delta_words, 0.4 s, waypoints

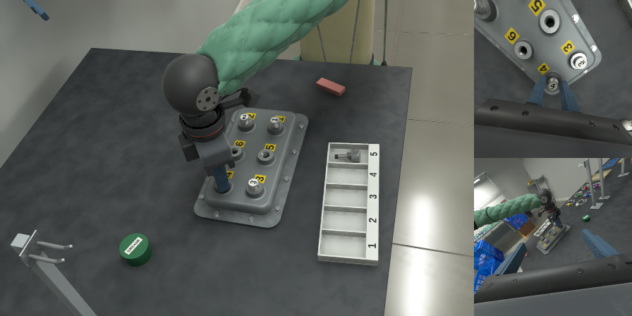R -384 433 846, 62 27 -74, -79 27 -56, 110. L -131 655 553, 0 100 1, 33 0 -95, 29. Camera 718, -11 74 67, 99 15 0

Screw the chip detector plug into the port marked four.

R right 0 tipaway 0 L right 0 tipaway 0 close 29
